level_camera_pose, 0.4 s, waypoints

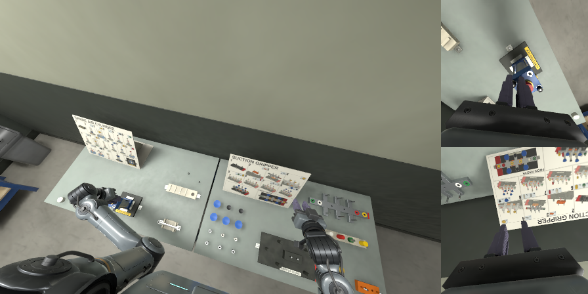R 342 678 57, 18 71 68, -97 1 26, 30. L -549 821 89, 1 100 0, -87 0 -49, 13. Base. Head 15 64. Camera 992, 0 90 44, 100 0 0
R586669264518571568403501526030 L363705272501600500413500451013 B500500500 E500500

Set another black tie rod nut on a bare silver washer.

L363705272501600500423500436024
